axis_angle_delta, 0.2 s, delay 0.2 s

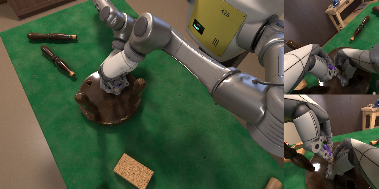R 571 16 41, 13 76 -64, 99 -17 0, 7, tips 17 35 122, 19 67 124, 7 48 68, -11 46 60. L 570 11 93, 0 0 -100, -98 18 0, 3, tips 17 -38 134, 17 -66 136, 7 -48 68, -11 -47 60. Camera 698 327 640, -29 -37 -88, -83 56 4

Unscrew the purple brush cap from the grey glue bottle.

right position: 0.1 0.0 -0.9; rotation: -0.87 0.41 -0.27 0.4; gripper: 0.0; thumb: 0.4 3.2 -1.6; index: 0.6 -3.2 -2.1; middle: 0.0 0.0 0.0; ring: 0.0 0.0 0.0
left position: 0.1 0.2 0.0; rotation: 0.31 0.72 0.63 0.3; gripper: 0.5; thumb: 0.0 0.2 -0.1; index: 0.0 -0.2 -0.1; middle: 0.0 0.0 0.0; ring: 0.0 0.0 0.0
